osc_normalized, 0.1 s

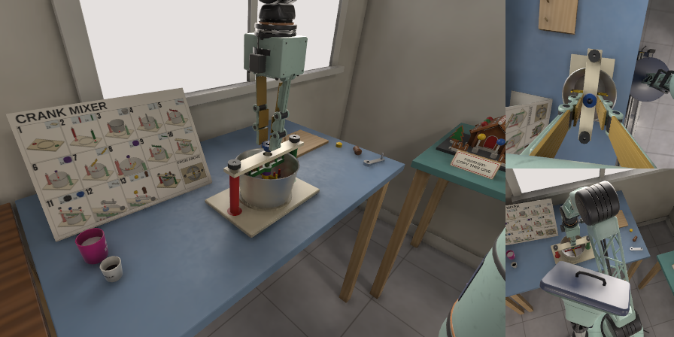R 569 289 193, 0 0 -100, -95 -32 0, 34. Base. Camera -10 607 488, 78 -37 -51, -41 -91 3

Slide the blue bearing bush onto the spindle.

[0.002, 0.001, -0.015, 0.000, 0.000, 0.000, 0.73, 0.000, 0.000, 0.000]
